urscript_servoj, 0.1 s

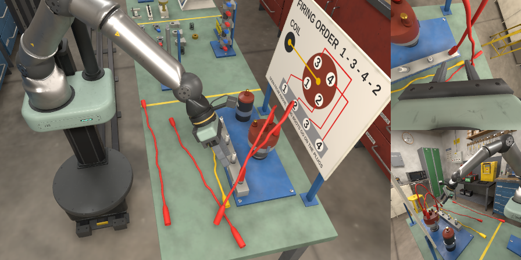R joints -49 36 3 88 -26 21 -4, 504 533 139, 47 38 -79, 87 -31 37, 44. Torso joints 472. Base. Camera 978 342 832, -64 14 -76, 21 98 1
servoj([-0.8617, 0.6315, 0.0507, 1.5362, -0.4623, 0.3666, -0.0657])
rq_move(154)
set_torso([0.472])
set_base([0.000, 0.000, 0.0000])

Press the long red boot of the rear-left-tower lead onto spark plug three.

servoj([-0.6787, 0.7119, 0.2020, 1.4341, -0.4553, 0.4666, -0.3343])
set_base([0.000, 0.000, -0.0001])
